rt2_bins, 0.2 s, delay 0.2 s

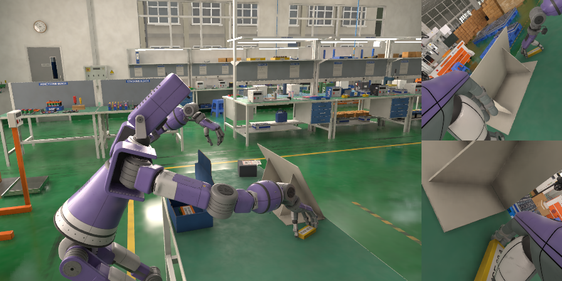R 735 -215 14, 11 -21 -97, 89 46 0, 87, tips 15 -3 125, 21 100 126, 4 97 125, -13 97 122. L 493 293 282, 19 -3 -98, -77 62 -17, 25, tips 15 -26 124, 21 -67 125, 4 -67 125, -13 -67 122. Base. Camera 90 -1236 691, 23 94 -24, 97 -25 -2

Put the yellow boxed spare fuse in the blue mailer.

0 128 128 148 128 128 128 66 128 128 128 128 128 128 128 128 128 128 128 128 128 128 128 128 128 128 187 128 128 128 128 128 128 128 128 128 128 128 128 128 128 128
